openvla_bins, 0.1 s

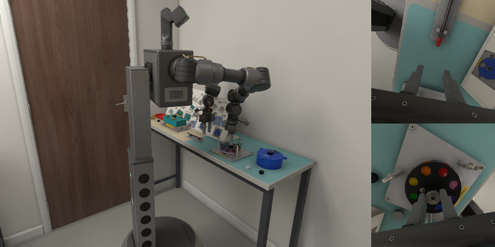R 281 114 1506, -1 96 30, -22 29 -93, 27. L 142 53 1640, -1 95 30, 74 -19 64, 39. Base. Camera 639, 1 -95 -30

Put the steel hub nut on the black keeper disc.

128 128 128 128 164 139 39 128 128 128 128 128 128 89 128 128 128
